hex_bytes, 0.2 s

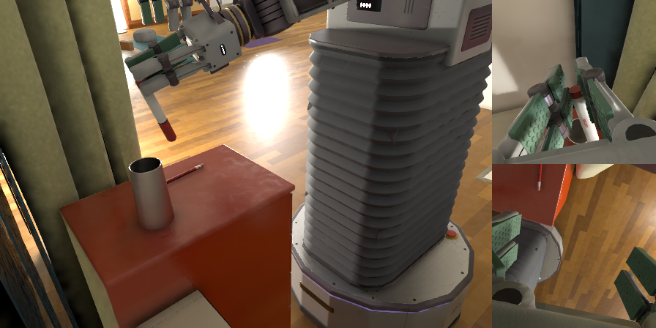R -177 137 842, 0 100 0, -62 0 79, 112. L -162 158 562, -86 31 -40, -47 -23 85, 16. Camera 430, -3 50 87, 100 5 0

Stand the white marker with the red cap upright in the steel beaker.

80080080080080080000483880587F6D992291CFFF
